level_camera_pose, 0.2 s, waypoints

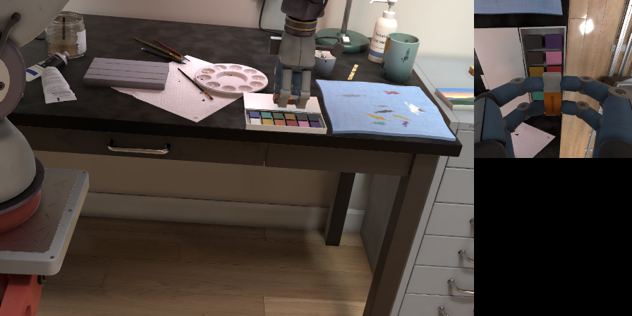R 147 491 1055, -1 100 0, 4 0 -100, 17, tips 18 -17 129, 18 16 129, -18 16 129, -18 -17 130. Camera 545, 4 51 86, 100 -9 0
R537623514499600500504500400017t500500500i500500500m500500500r500500500

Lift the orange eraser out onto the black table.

R529623514499600500504500400003t500504498i500493497m500492496r500509496
